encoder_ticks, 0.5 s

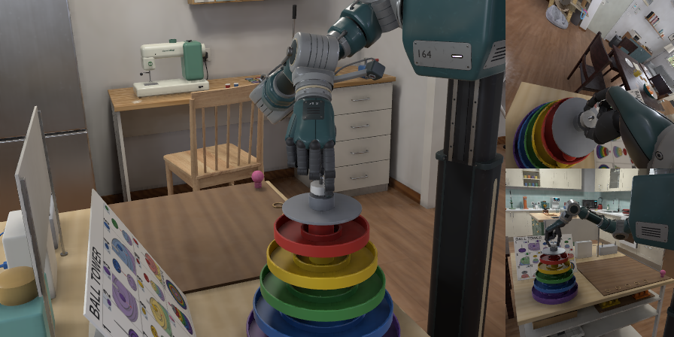R joints 55 17 -53 98 44 -81 20, 562 83 297, -1 1 -100, 77 64 0, 14, tips 5 27 124, 24 67 125, 6 45 69, -10 42 63, -21 40 57. Torso joints 793. Base. Camera 1191 637 616, -62 -71 -33, -74 67 -5
2674,2237,1446,3161,2545,1130,2280,14,5,27,124,24,67,125,6,45,69,-10,42,63,-21,40,57,793,0,0,2048

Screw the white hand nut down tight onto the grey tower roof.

2674,2238,1446,3163,2545,1128,2281,17,17,22,124,14,72,125,6,45,68,-10,42,62,-22,40,57,793,0,0,2048
